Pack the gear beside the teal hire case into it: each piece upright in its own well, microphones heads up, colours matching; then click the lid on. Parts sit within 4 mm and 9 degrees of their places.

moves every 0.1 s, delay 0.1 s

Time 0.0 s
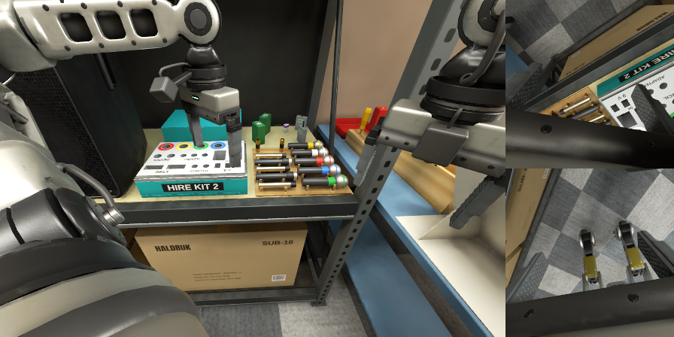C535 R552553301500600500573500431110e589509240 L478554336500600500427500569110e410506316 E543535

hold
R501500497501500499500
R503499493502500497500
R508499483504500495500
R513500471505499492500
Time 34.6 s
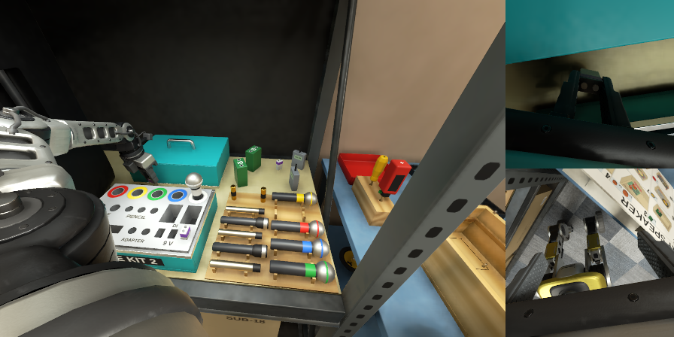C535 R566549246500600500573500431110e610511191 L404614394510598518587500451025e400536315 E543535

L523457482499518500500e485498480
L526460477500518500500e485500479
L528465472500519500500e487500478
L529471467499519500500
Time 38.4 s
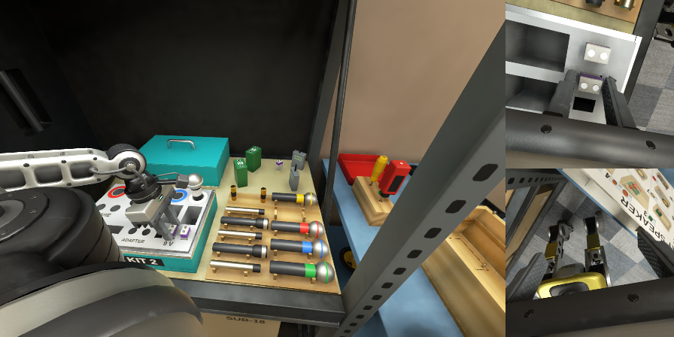C535 R566550246500600500573500431110e610511191 L446608329520598498490500400033e385535282 E543535

L499492500
L498483500
L496472500e499500490
L505472500499501500515e500503499
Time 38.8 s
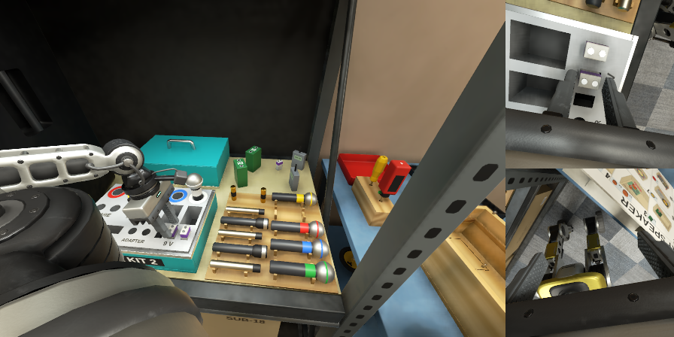C535 R566550246500600500573500431110e610511191 L446604329520598498490500400033e385534281 E543535

L523483501498502500500
L538496502496503501500
L547506502495504502500
L551511502495504503500
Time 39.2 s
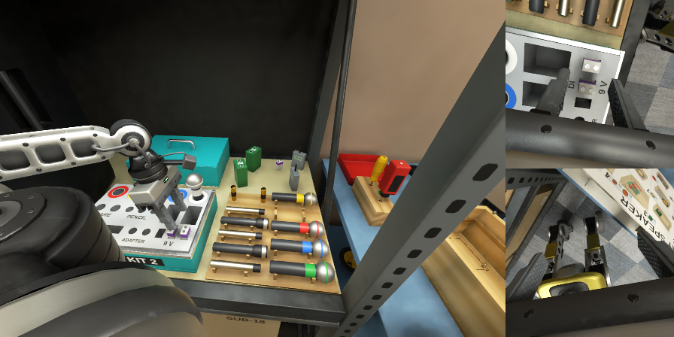C535 R566550246500600500573500431110e610511191 L457597330519598493487496401048e389535296 E543535

L551513503496504505500
L550513504497504506500
L551512504498504507500
L551511504499504508500
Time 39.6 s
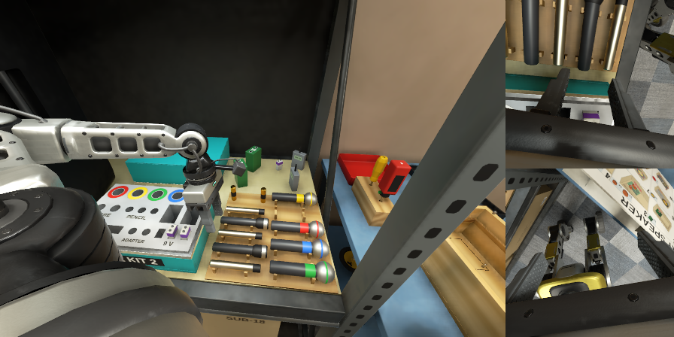C535 R566550246500600500573500431110e610511191 L480602331510599486481488402048e409537324 E543535

L550510505499503509500
L549510505499503511500e569505537
L549510505500503513500
L550508505501502515500
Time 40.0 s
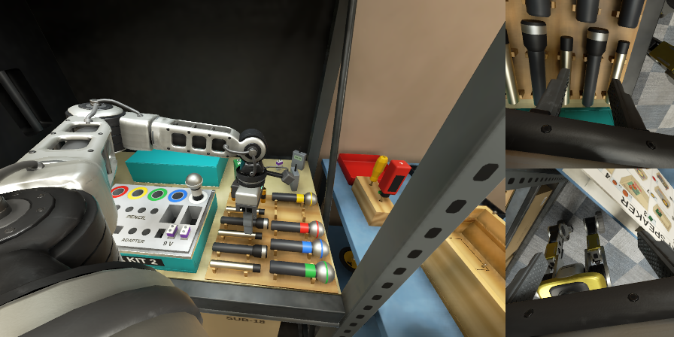C535 R566549246500600500573500431110e610511191 L499607333496599484479483404048e431539338 E543535

L550508504501501516500
L549507502502500517500
L547507500502500518500
L544506497502500517500
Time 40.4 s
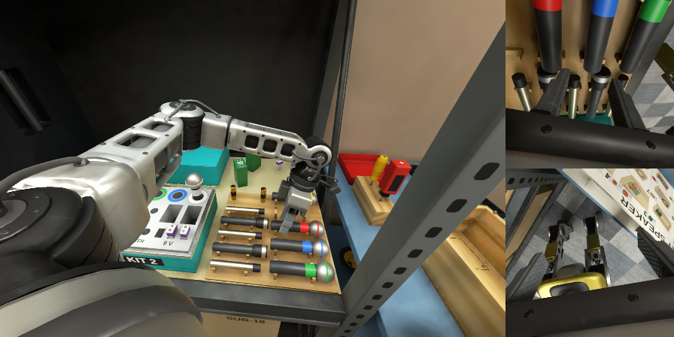C535 R566549246500600500573500431110e610511191 L521610335471595486483480404048e467542342 E543535

L539505493502500516500
L529504490502500513500
L518503491501500508500
L509503495501500504500
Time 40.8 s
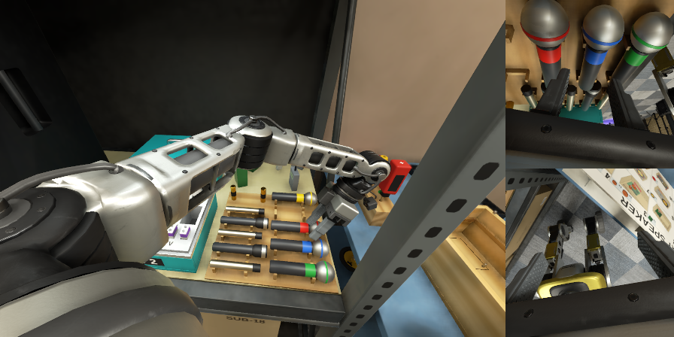C535 R566549246500600500573500431110e609511191 L539612331447584487489479403048e500547330 E543535

hold
hold
hold
hold
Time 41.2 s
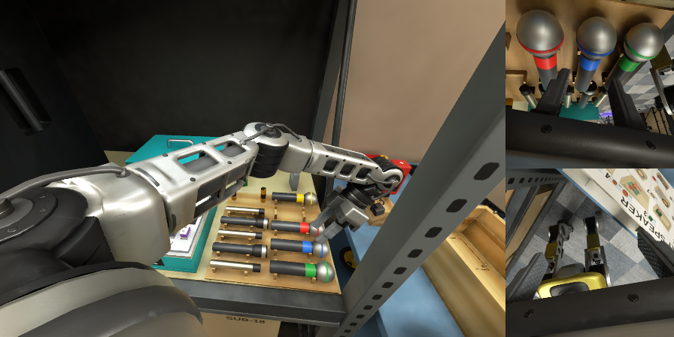C535 R566549246500600500573500431110e610511191 L540613331445583488489479403048e501547329 E543535

L496507499
L491514499
L486520498
L485523497
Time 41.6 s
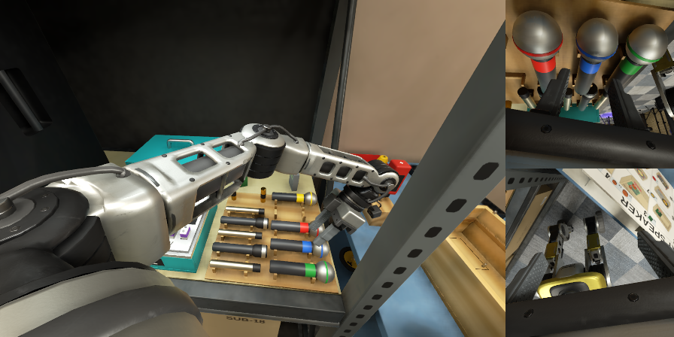C535 R566549246500600500573500431110e610511191 L538617330446583488489479403048e498549330 E543535

L486522497
L488519497
L491512499
L495507499
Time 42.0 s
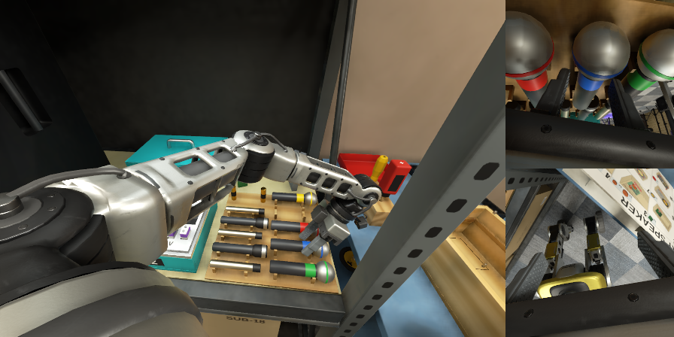C535 R566549246500600500573500431110e610511191 L532625329446583488489479403048e495553331 E543535

hold
hold
L500500500500500500460
L500500500500500500460
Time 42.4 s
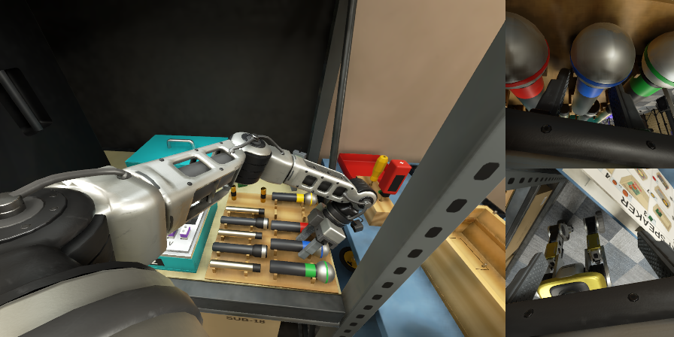C535 R566549246500600500573500431110e610511191 L531627329446583488489479403043e494553332 E543535

L500500500500500500469
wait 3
L500497500
L500493500
L501483500500500499500
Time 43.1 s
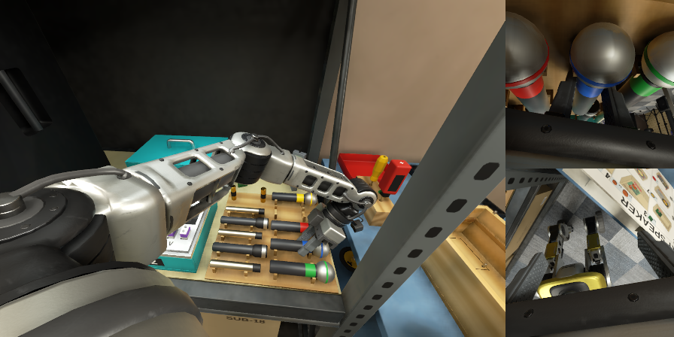C535 R566549246500600500573500431110e610511191 L531627329446583488489479403030e494553332 E543535

L500475500499501497500
L496464501496501491500
L490457501494500485500
L482457503494499483500
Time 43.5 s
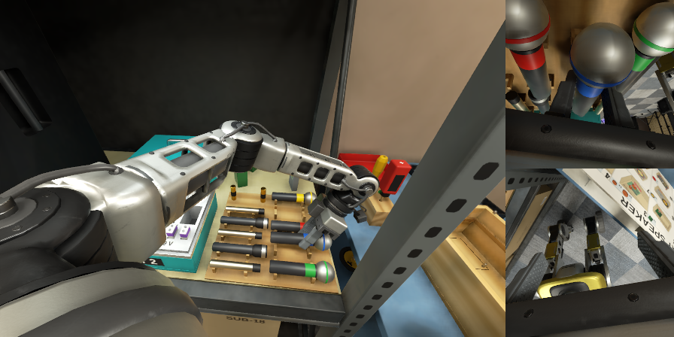C535 R566549246500600500573500431110e609511191 L529614329454588486486477404030e482544339 E543535

L474462504494499483500
L467468505494499482500
L462472507494499482500
L458476508494498483500
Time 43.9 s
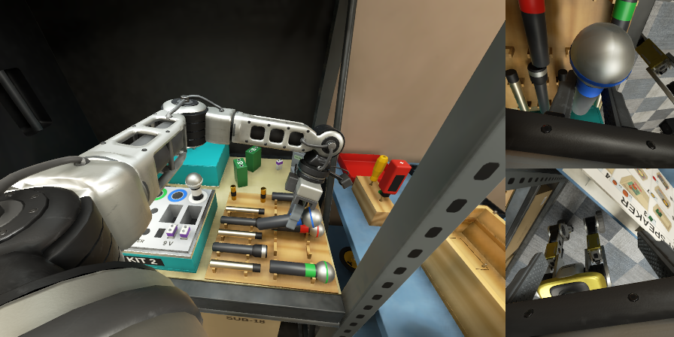C535 R566549246500600500573500431110e610511191 L517598331480595477480474406030e452538343 E543535

L456479508494497483500
L455481509495497482500
L454482510496496482500
L454483510497495483500
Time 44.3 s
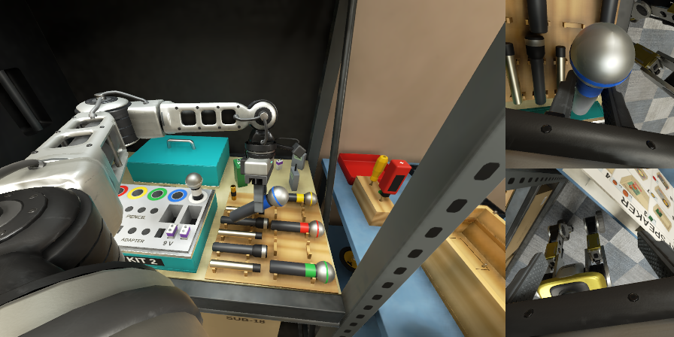C535 R566549246500600500573500431110e610511190 L500590335505595470477472407030e427537336 E543535

L454484511498495483500
L453485513499495483500
L453485515500494483500e461499454
L454485516501494483500e469503456
